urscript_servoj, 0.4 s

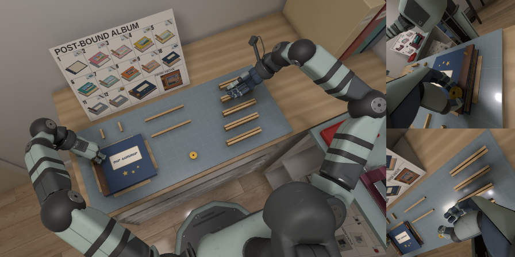R joints 122 52 76 90 69 -44 45, 508 -172 188, -2 96 -28, 16 -28 -95, 17, tips 13 24 104, 17 54 105, 3 54 105, -11 55 102. L joints 122 30 6 59 -24 -92 -121, 506 330 62, -1 0 -100, 62 79 0, 22, tips 13 -23 104, 20 -57 105, 5 -57 105, -8 -36 47. Torso joints 637. Base. Camera 154 119 952, 33 -15 -93, -40 -92 1
servoj([2.1304, 0.9073, 1.3269, 1.5631, 1.2028, -0.7619, 0.7849]) # right
rq_move(200) # right
set_thumb([0.013, 0.024, 0.104]) # right
set_index([0.017, 0.054, 0.105]) # right
set_middle([0.003, 0.054, 0.105]) # right
set_ring([-0.011, 0.055, 0.102]) # right
servoj([2.1252, 0.5249, 0.1055, 1.0315, -0.4263, -1.6065, -2.1057]) # left
rq_move(187) # left
set_thumb([0.013, -0.023, 0.104]) # left
set_index([0.020, -0.057, 0.105]) # left
set_middle([0.005, -0.057, 0.105]) # left
set_ring([-0.008, -0.036, 0.047]) # left
set_torso([0.637])
set_base([0.000, 0.000, 0.0000])

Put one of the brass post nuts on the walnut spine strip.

set_index([0.018, 0.055, 0.105]) # right
servoj([2.4379, 0.7081, 0.0276, 1.4680, -0.1659, -0.9969, -1.6519]) # left
rq_move(166) # left
set_thumb([0.013, -0.019, 0.104]) # left
set_index([0.020, -0.060, 0.105]) # left
set_middle([0.005, -0.059, 0.105]) # left
set_ring([-0.008, -0.035, 0.047]) # left
set_base([0.000, 0.000, -0.0001])
